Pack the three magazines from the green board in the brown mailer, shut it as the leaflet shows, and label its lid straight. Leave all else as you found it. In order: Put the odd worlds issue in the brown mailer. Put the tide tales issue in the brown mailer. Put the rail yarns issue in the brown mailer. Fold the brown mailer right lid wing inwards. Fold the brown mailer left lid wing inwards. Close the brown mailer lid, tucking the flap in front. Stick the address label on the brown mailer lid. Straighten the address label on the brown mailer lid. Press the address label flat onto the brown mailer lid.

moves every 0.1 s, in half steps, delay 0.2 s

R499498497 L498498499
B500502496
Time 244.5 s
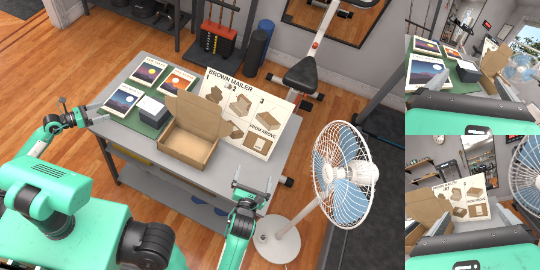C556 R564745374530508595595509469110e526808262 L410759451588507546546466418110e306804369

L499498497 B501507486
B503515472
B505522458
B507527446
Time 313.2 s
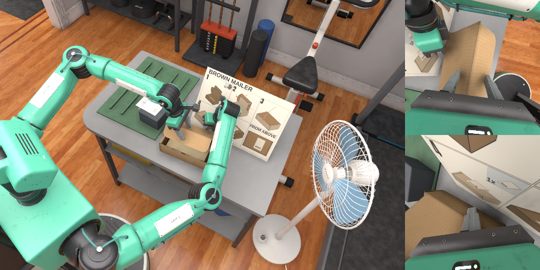C556 R520786447461591516592536517000e518752349 L499759423533594491462505408059e395703461

L500544507519500493500
R495502497500500500500 L500540504522500490500
L498538499526500488500
L498542496532500487500
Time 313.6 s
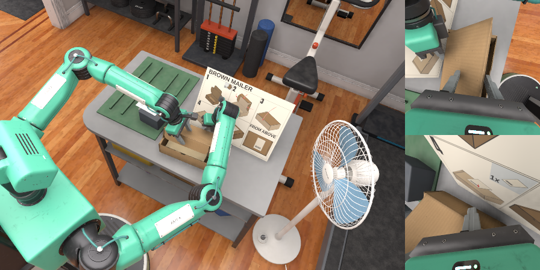C556 R519786447461591516592537517000e518752349 L499767424537593500462515409059e395704461

L495538492531500488503
L492526483507500497500
R497500498 L489514477481500507521
L488522478480500509500
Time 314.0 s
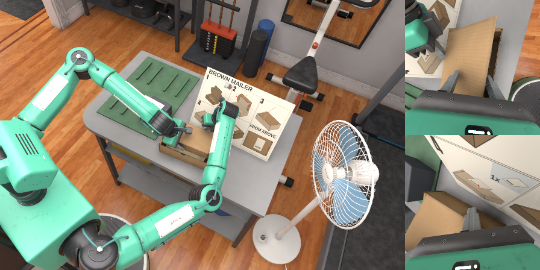C556 R519786447461591516591537517000e518753349 L499775422545588517464535414065e398702459

L492532486e509520501
L493540489e510518499
L496536491497500501500
L497524493
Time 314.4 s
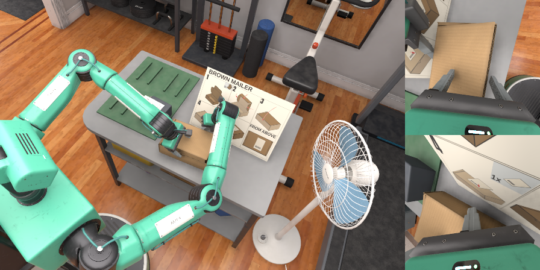C556 R519786447461591516591537517000e518753349 L497781419542590510463527411086e399705459

hold
hold
hold
hold
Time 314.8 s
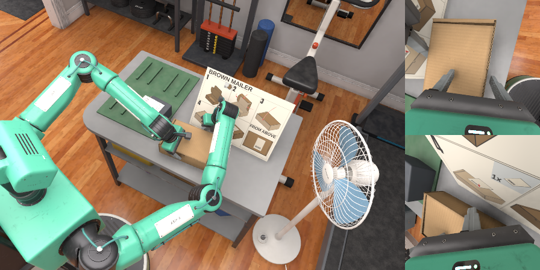C556 R519786447461591516591537517000e518753349 L497783419542590510463528411086e399706459

R500498500
hold
R500500500
hold
R498498499
hold
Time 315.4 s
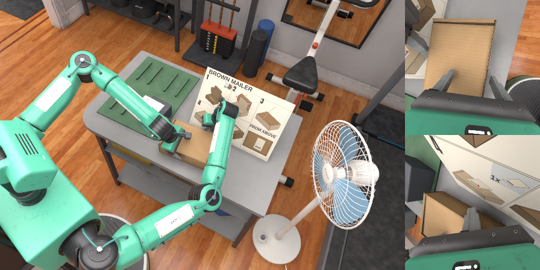C556 R519786447461591516591537517000e518753349 L497783419542590510463528411086e399706459

R500490500500502500500 L494482494497506501500
R501474503499504502500 L486440492500518500500
R499460506499504502500 L477412500502528497497
R499456506499504502500 L466420514506532494500
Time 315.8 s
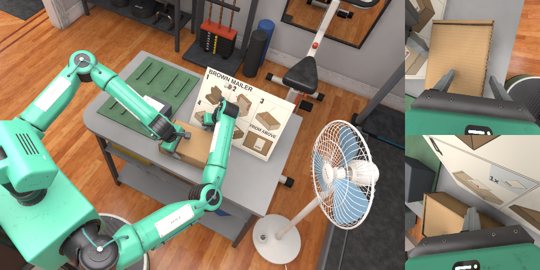C556 R520784448460590516591537516000e518751349 L496778418543590508458528414085e397704460

R500460504496506502500 L459448533507534493494
R506464501496508502500e491482518 L455474547506536494500e422506535
R507466497496508502500 L451494557506536494495e418518534
R507466493496510502500 L450500559506536494500
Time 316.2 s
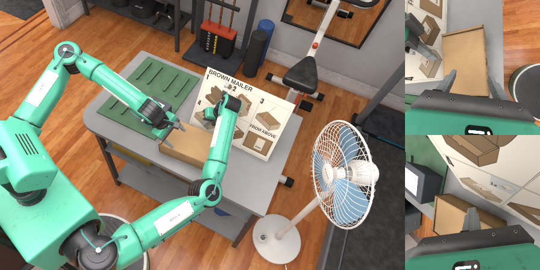C556 R521775449460590517591539511000e517747352 L488766424548588501439534429077e381701466

R509466489496510502500 L450502559506536494495
R511468486495510504500 L450502559507538493500
R513476482495512504500 L448502557509538494494
R515484479497512505500 L448502557509536494500
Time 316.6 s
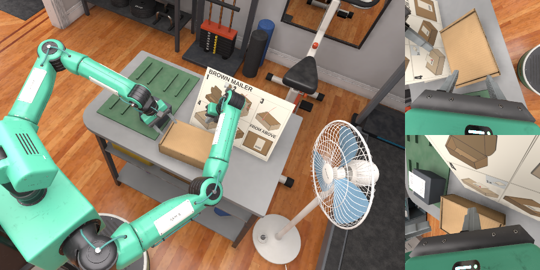C556 R523769447459590517591541503000e518744352 L477766437552585491424541449067e363707473

R518490474497512505500 L450502559507536493495e431530509
R519494472494512506500 L451502557506536494500
R519494472494512506500 L449502556508536495495
R520496475495512504500 L448504557509536494500
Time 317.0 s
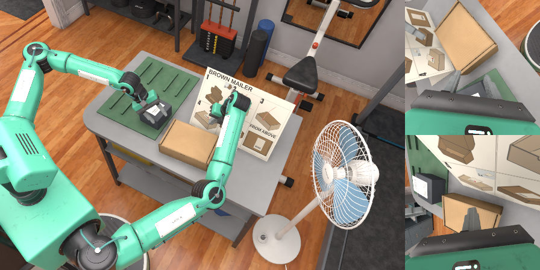C556 R527766443457589518589544493000e521744348 L466767450553583482416547474056e347714475

R521496473495512504500 L448502557507536493495
R519496472495512504500 L447502559507536493500
R519496472495512504500 L448502557509538494495
R519494472495512504500 L448502557508538495500e478518498
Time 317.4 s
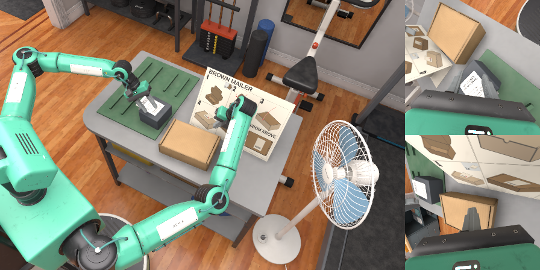C556 R531766438456588518587547484000e523744344 L456767462551582474415552496046e337720475

R521494473494512506500 L449502556508536495494e480512497
R521496473494512506500 L448504557507536493500e485512498
R519496472495512504500 L448504557507536493495
R519494472495512504500 L447502559509536494500
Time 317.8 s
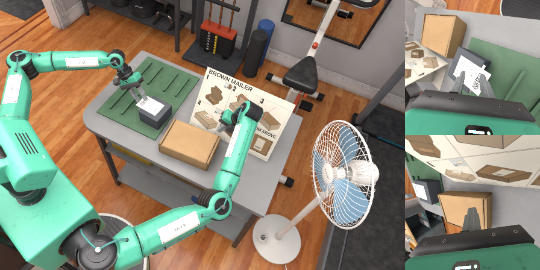C556 R536765432455587519583549473000e526745339 L444768476546581464421556525035e329725474

R516496477498510503500 L459500543508528495500
R507498488 L481500519504514498500
L496498502
hold
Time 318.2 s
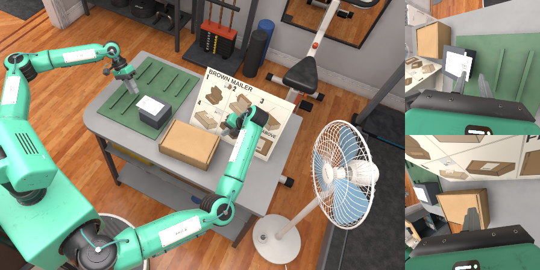C556 R539765428454587520580550466000e528746335 L436769486542581458430558542030e327727474

hold
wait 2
L503498495
R500498496
hold
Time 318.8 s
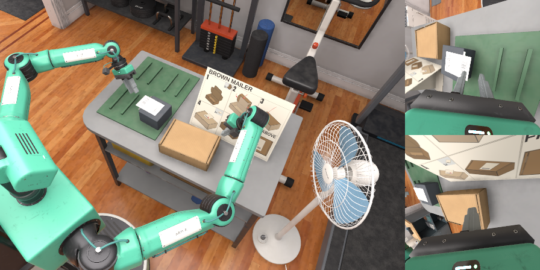C556 R539765428454587520580550467000e528746335 L436769486542581459430558542030e327727474

hold
hold
L515518488
L528536477
L535534474
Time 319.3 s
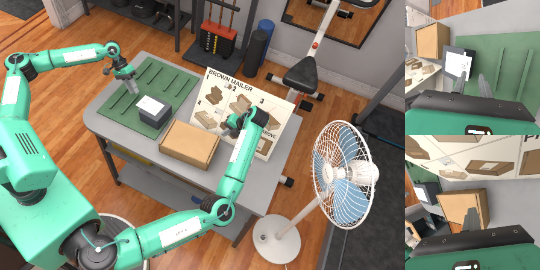C556 R539765428454587520580550467000e528746335 L436769485542581459430558542030e328727474

L530520478
L527510479
L523500481
Re497498505 L517486487e521490504
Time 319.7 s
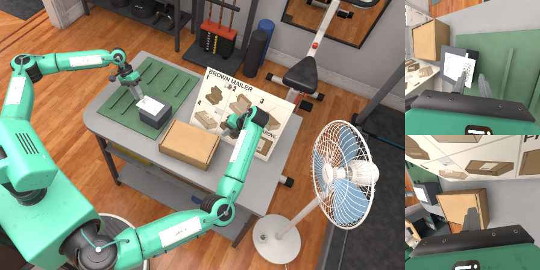C556 R539765428454587520580550467000e528746335 L443776481541581458430557542030e333729475

L511476493
L508472495
L506474494
L505482496
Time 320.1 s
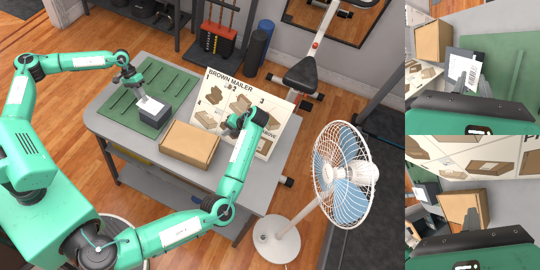C556 R539765428454587520580550467000e528746335 L447773479541581459430557542030e335727475

hold
hold
L499498497500500500485
hold
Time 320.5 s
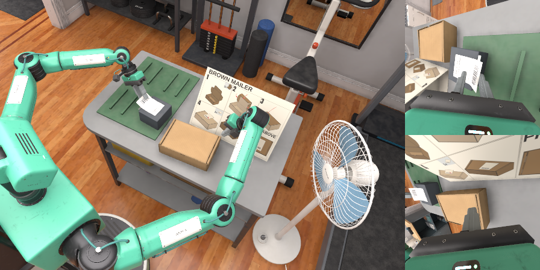C556 R539765428454587520580550467000e528746335 L448771478542581459430557542030e336726475

hold
hold
L499498497500500500485
hold
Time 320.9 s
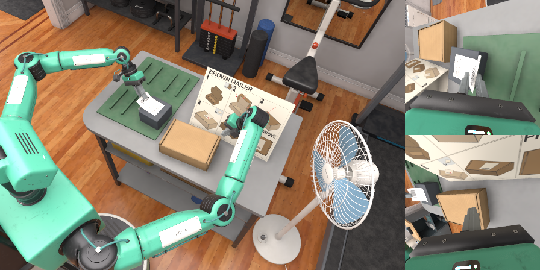C556 R539765428454587520580550467000e528746335 L448771478541581459430558542015e336726475

hold
L497498498
hold
hold
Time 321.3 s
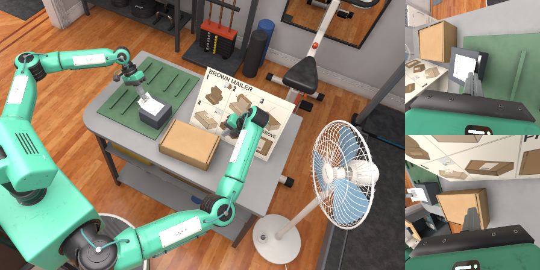C556 R539765428454587520580550467000e528746335 L448771478542581458430558542000e336726475

hold
L505468496500498500500
L511436493500494500500
L516416489499484497500
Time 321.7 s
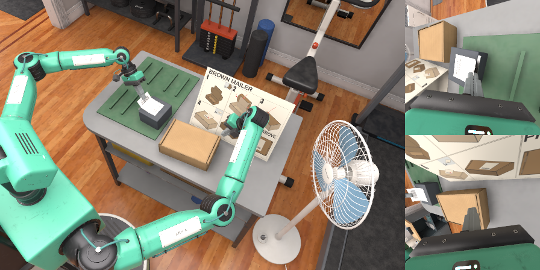C556 R539765428454587520580550467000e528746335 L447771478542581458430558542000e335726475

L520416486499474494500e495466497
L527438479500468493500
L536464468500466493500
L543486461500464493500
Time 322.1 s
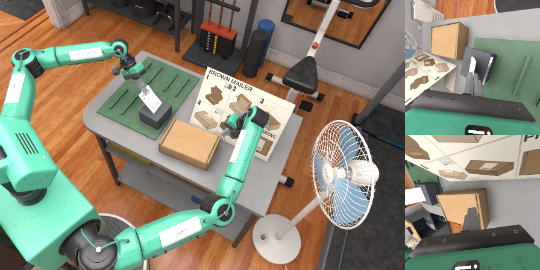C556 R539765428454587520580550467000e528746335 L451754476549580465426560531000e334719475

L547496458500464493500
L546500456501466491500
L546500456501466491500
L545500457501466491500e533474499
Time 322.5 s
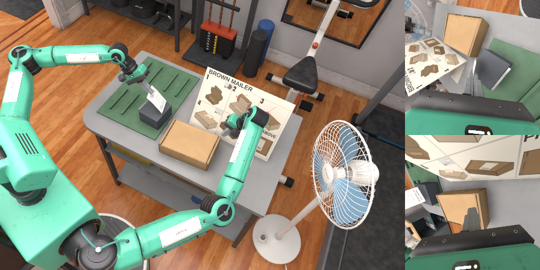C556 R539765428454587520580550467000e528746335 L461751468561577479423563511000e336716475

L545498457501466491500e539468498
L544498454500466493500
L543500456500464493500
L544500459502464492500
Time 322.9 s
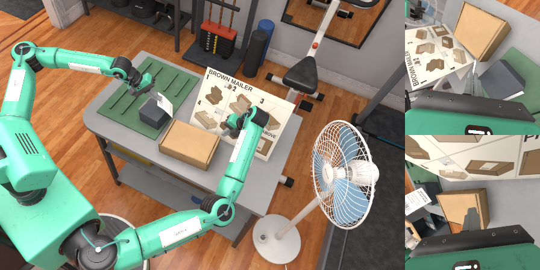C556 R539765428454587520580550467000e528746335 L471752459568573496427568492000e343710474

L545500457502464492500
L542498458502464492500
L541498457502466492500
L542500458504466493500
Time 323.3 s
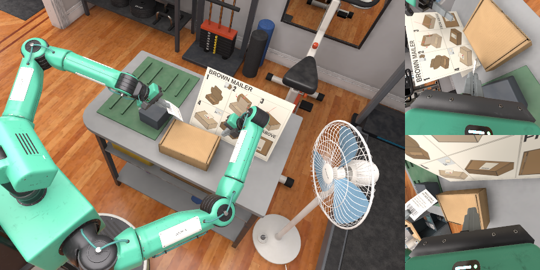C556 R539765428454587520580550467000e528746335 L481752450570569515435572474000e358706473

L542500458504464493500e599488476
L541500457504464493500
L538500457506464494500
L538500457506466494500
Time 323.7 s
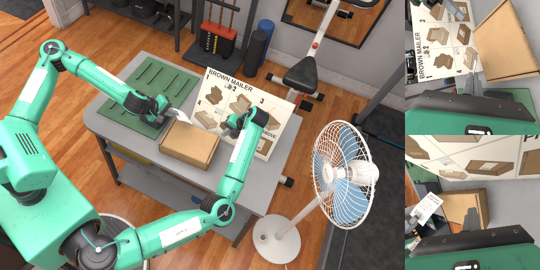C556 R539765428454587520580550467000e528746335 L490752442567565535447575461000e378703468

L538500457506466494500
L538500457506464494500
L538498457506464494500
L536498456506466494500e590498433
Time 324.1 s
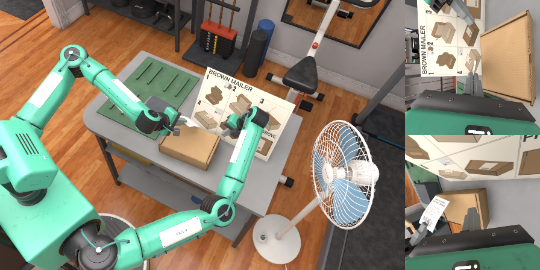C556 R539765428454587520580550467000e528746335 L499753433558561554462579452000e399703458

L532498459506468494500
L518498474503480495500
hold
L496498502500500500500
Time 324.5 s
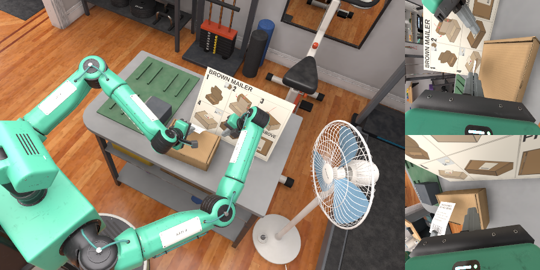C556 R539765428454586520580550467000e528746335 L506753425546557568476582448000e413702447

hold
hold
hold
hold
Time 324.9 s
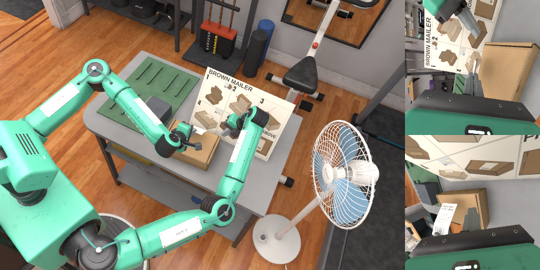C556 R539765428454587520580550467000e528746335 L507753424544557569478582447000e415703445

L494498501
L493498503
hold
hold
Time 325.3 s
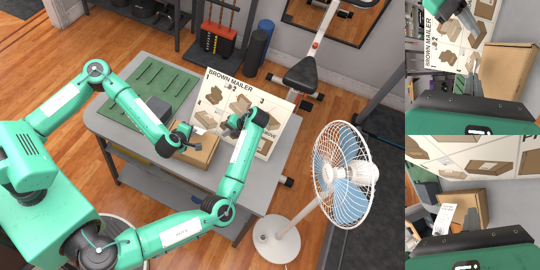C556 R540765428454586520580550467000e528746335 L507753424545557569478582447000e415703446

hold
L495524492
L492548486500498500500
L493558481
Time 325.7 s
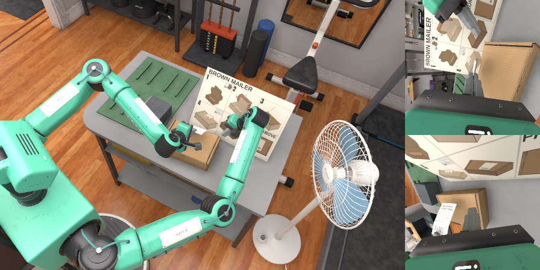C556 R539765428454586520580550467000e528746335 L507755424544557569478582447000e416704446

L493556484
L491546485
L491536485
L492530486
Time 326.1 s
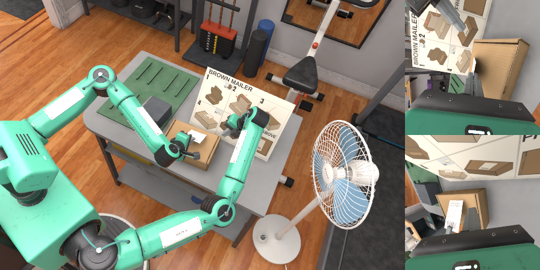C556 R540765428454586520580550467000e528746335 L506767420544557570478582447000e419710444

L493528489
L494524491
L494518491500500500516
L496510495
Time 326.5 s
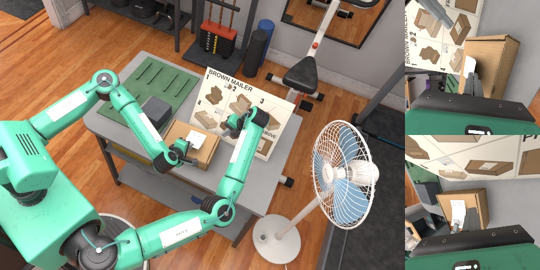C556 R540765428454586520580550467000e528746335 L505774418544557570478582447000e421714443

hold
hold
L495496497
L492492483
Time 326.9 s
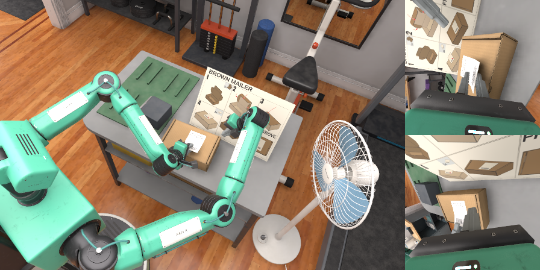C556 R539765428454586520580550467000e528746335 L504775417544557570478582447016e421715443

L489488477498498499493
L503488511495496504500
R490502501 L520492559492494509500
R468526511 L531500587487490513500
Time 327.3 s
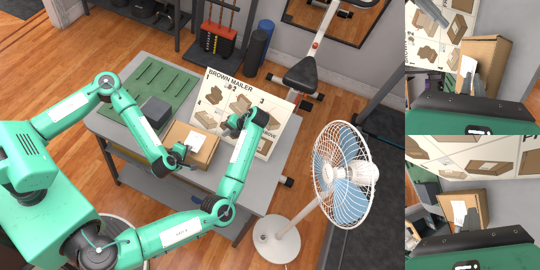C556 R539765427454586520580550467000e528746335 L504773416542558569478581446008e422714442

R446550516498498499500 L533508591486490515492
R450556512 L533512588487490513500
R471550506 L529514579488492512500
R487544502 L517518548493496507500
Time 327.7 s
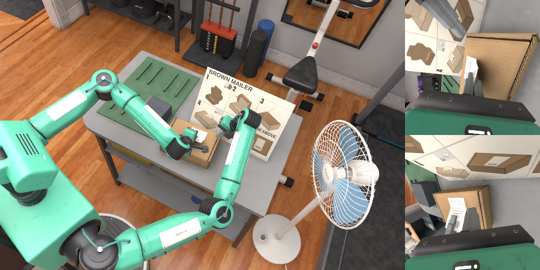C556 R531774430454587519580550467000e527752335 L511775435530569566474573436000e419716446

R494536501 L506526520
R499522502 L500528507499500502500
hold
hold
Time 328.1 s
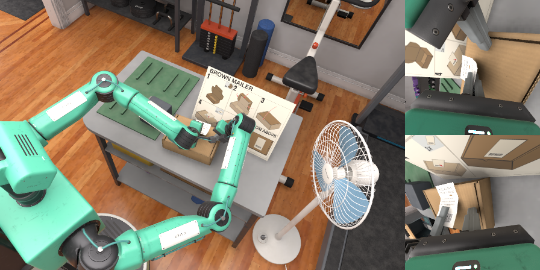C556 R530780430454587520580550467000e526756334 L514777440527571565473570434003e419718446

hold
L499510506
L498508503
L496504500
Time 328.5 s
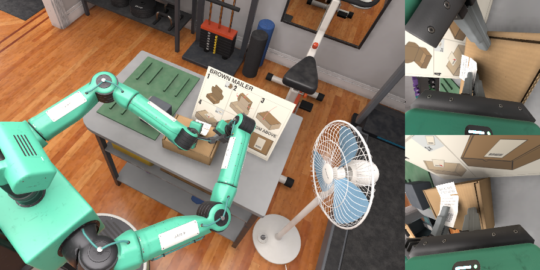C556 R530780430454587520580550467000e526756334 L514777440527571565473571434004e419718446

L494502494
L487504476
R499508502500500500500 L479506454
L476506443
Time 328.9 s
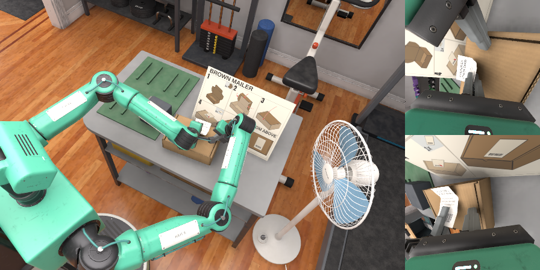C556 R530780430454586519580550467000e526756334 L513777439527571565474570434001e419718446

L476504443
L477502446
L476502448
L476502448
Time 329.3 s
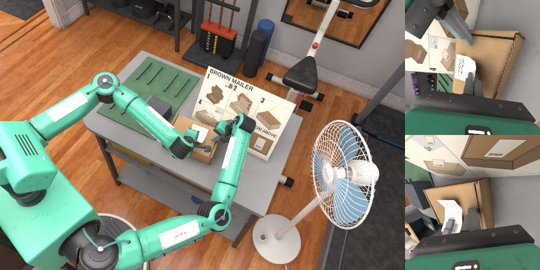C556 R530780430453586520580551468000e526756334 L509778427527571565473570434000e421718444

L476496450
L470470465496500502500
L465446481493500503500
L474456496
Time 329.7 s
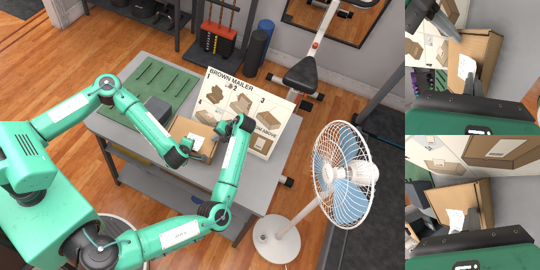C556 R530780430453586520580551468000e526756334 L503776417526572564472569433000e422716442

hold
hold
hold
hold
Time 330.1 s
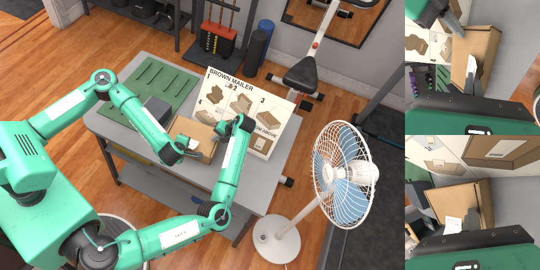C556 R530780430453586520580551468000e526756334 L500770417526573563472568432000e420713444

hold
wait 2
L499500502
hold
hold
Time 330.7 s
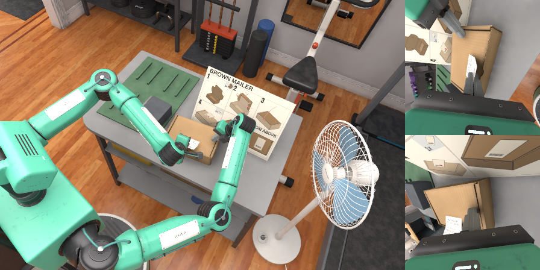C556 R530780430453586520580551468000e526756334 L500770417526573563472568432000e420713444

hold
R499472497 L474484508493500503512
R504436490 L448468515488500504522
R508418472 L435460519488500504500
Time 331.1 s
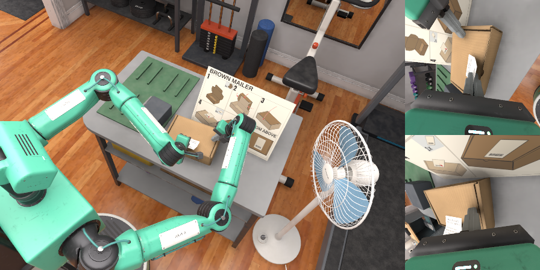C556 R530779430453586519580551467000e526755334 L499770417525575561471566431001e418713445

R515426448501500498525e526462465 L432460515488500504510
R524438435e532456447 L436462512487498506500
R528442431500500500537e531454442 L438462513487498506509
R527446432e528450442 L438462516487500506500e443474531
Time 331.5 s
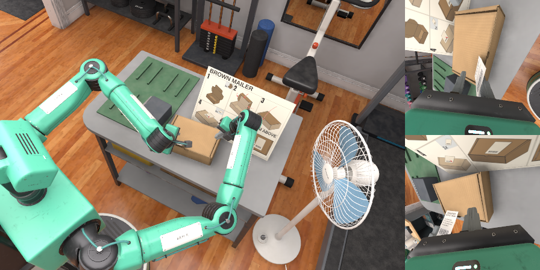C556 R534763421454587520580550467021e532747326 L485761421523581554470558425032e407709455

R526444431499500502513e522454445 L436462520487500506509e438454525
R524442430e519454446 L436460517488500504500e436456524
R524448435e513462452 L439464515490500505500e443480524
R514468462 L463480508492500505500
